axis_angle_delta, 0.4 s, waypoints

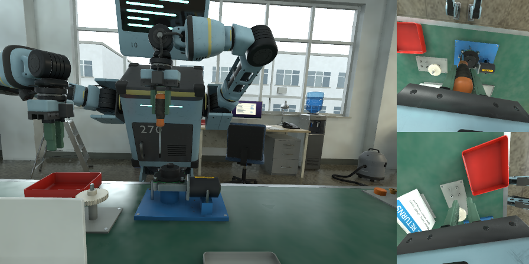R 442 -250 188, 1 0 -100, -100 2 -1, 19. L 363 22 288, 1 0 -100, 13 99 0, 29. Base. Camera 995 108 318, -99 5 -15, 5 100 4

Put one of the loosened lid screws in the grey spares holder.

right position: -1.1 3.9 -0.1
left position: 1.5 7.9 4.2; rotation: 0.01 0.06 -1.00 8.9; gripper: 0.0
base: 0.0 0.0 0.0
